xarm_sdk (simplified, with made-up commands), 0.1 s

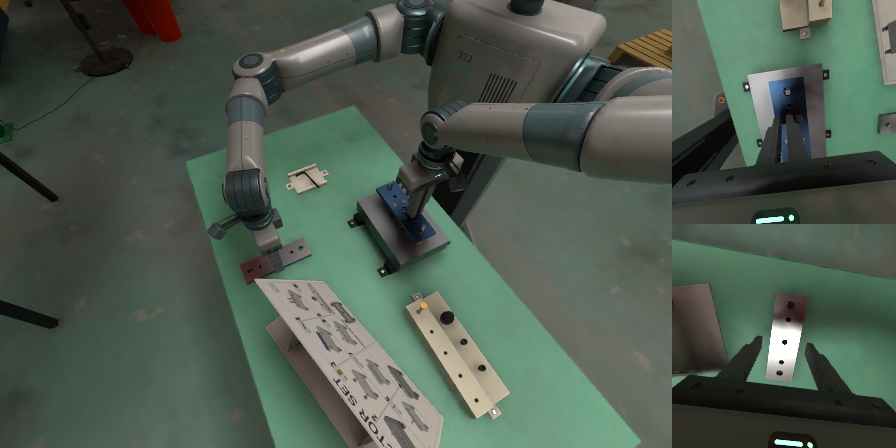R 700 -171 49, 0 0 -100, -35 -94 0, 78. L 400 43 131, 0 0 -100, 93 -36 0, 10. Base. Camera 843 190 741, -39 -37 -84, -67 74 -1
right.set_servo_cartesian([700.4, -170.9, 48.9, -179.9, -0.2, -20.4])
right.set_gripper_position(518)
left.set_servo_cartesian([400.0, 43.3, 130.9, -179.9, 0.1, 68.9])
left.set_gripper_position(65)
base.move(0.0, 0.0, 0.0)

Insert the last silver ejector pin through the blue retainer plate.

right.set_servo_cartesian([700.6, -170.8, 48.8, -179.9, -0.2, -20.4])
left.set_servo_cartesian([400.1, 43.4, 131.1, -179.9, 0.0, 68.9])
left.set_gripper_position(0)
base.move(0.0, 0.2, 0.0)
